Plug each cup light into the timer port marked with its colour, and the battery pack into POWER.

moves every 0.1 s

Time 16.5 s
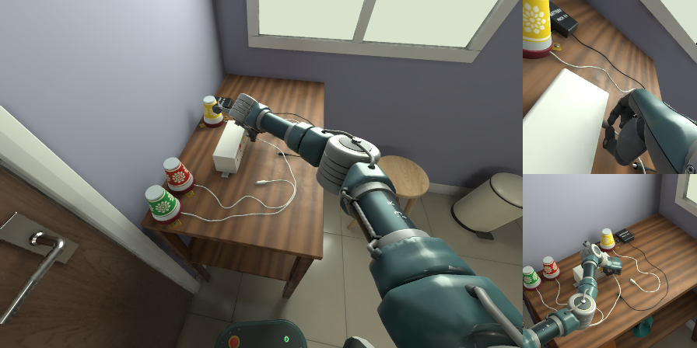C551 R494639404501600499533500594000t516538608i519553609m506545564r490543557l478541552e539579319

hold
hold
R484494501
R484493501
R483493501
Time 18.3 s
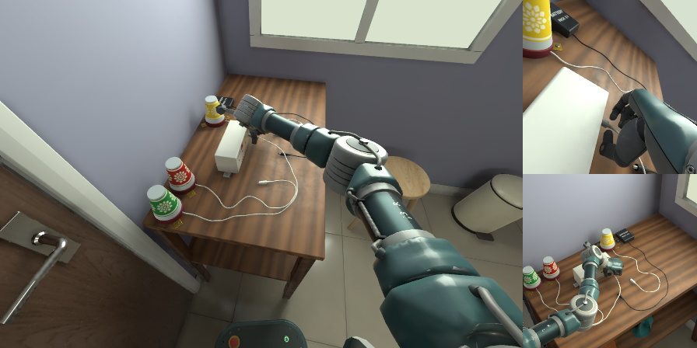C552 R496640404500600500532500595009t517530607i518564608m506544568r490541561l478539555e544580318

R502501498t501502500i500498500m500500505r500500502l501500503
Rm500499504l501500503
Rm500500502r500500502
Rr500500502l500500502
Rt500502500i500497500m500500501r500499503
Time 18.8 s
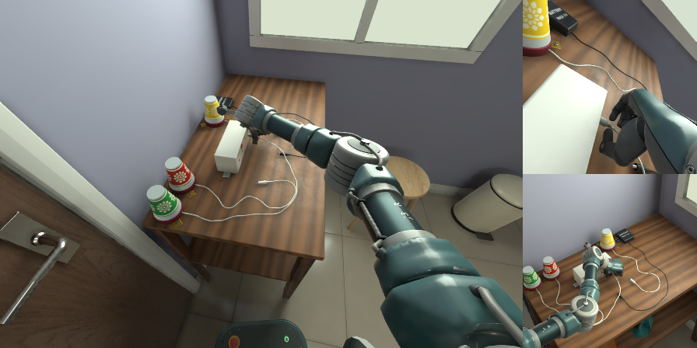C552 R497640404500600500532500595006t518532607i518562608m507544574r490541564l479539559e545580318

R498499499t500504500i501495500
Rt500504500i501495500
R498499499i501495500
Rt500502500i500495500
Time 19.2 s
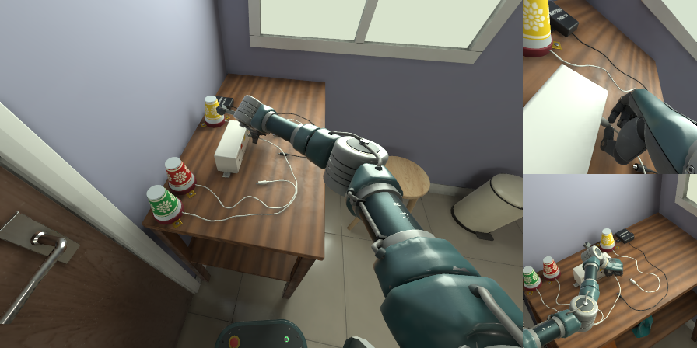C552 R496640404500600500532500595000t518536607i519557608m507543574r490540566l478539560e545580318

Ri500495500
Rt501502497i501495497
R498499499t502512491i503487490m500500497r500500497l501500498
R497498499t503523483i505478482
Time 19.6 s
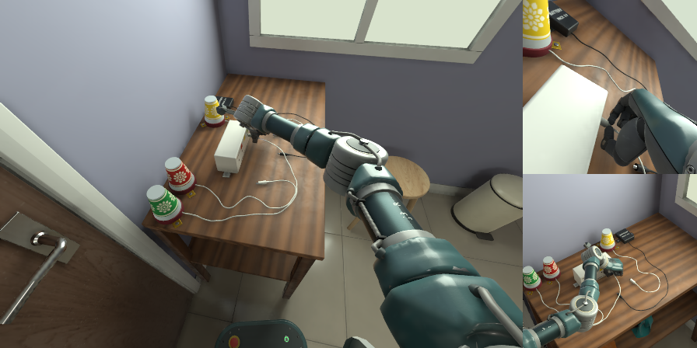C552 R496640404500600500532500595000t518537605i519553607m507543574r490540565l479539559e544580318

R494496499t504525482i506477481m500500497r500500497l501500497
R492495499t504526481i506476479m500500497r500500497l501500497
R490495498t505527480i507475478m500500497
R489494498t505528478i507474476m500500497r500500497l500500498
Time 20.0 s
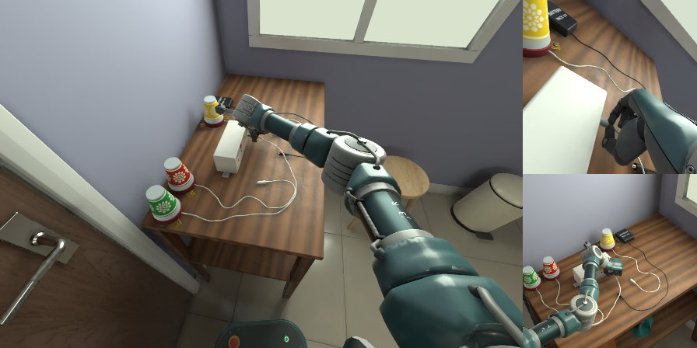C552 R495640404500600500532500595000t517539606i519552608m507543569r490540561l479539556e543580318

Rm500500497r500500497l500500498
hold
Rt506528477i508472474m500500497r500501497l500501498
hold
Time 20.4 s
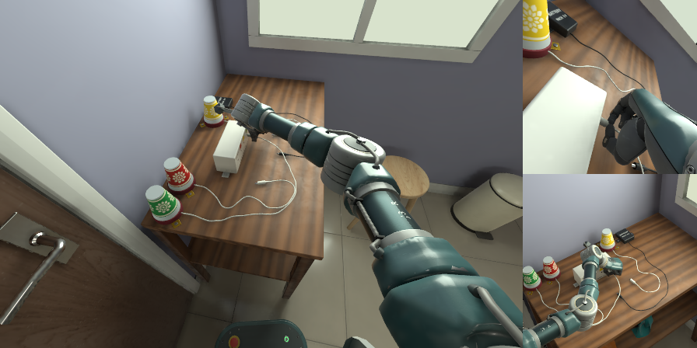C552 R495639404501600500533500595000t517540606i519553609m507544566r490540558l479540553e542579318

Rm500500497l500501498
R488496499
R485496499m500501498r500501499l500501499
R484495499
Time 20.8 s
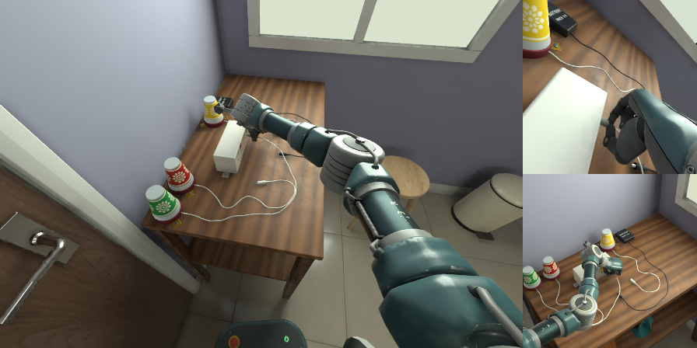C552 R495639404501600500533500594000t516541606i519554609m507544563r490541557l478541551e541579318

R484495499
R485496498i508471473m500501500r499502499l500501500
hold
hold
R485496497
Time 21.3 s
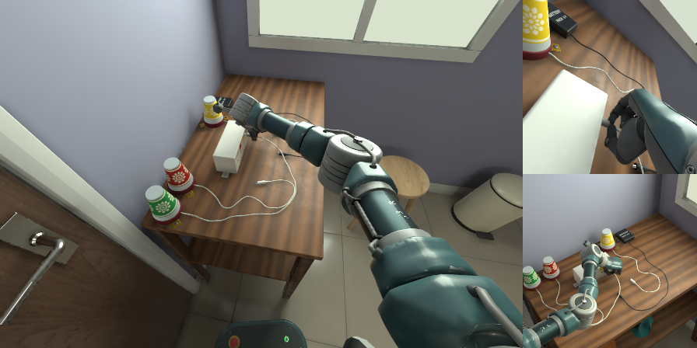C552 R494639404501600500533500594000t514541606i519554609m507545563r489543556l478542551e540579318

R484496497
hold
R484496497
hold
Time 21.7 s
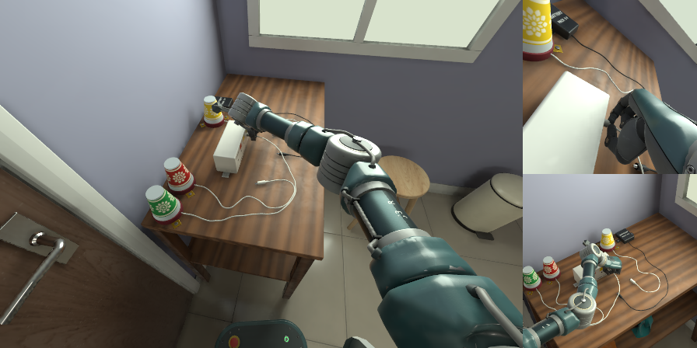C552 R493638404501600500533500594000t514541606i519554609m507545563r489543556l478542551e540579318

hold
R492498498500496501500
R496498498500495501500
R499499498
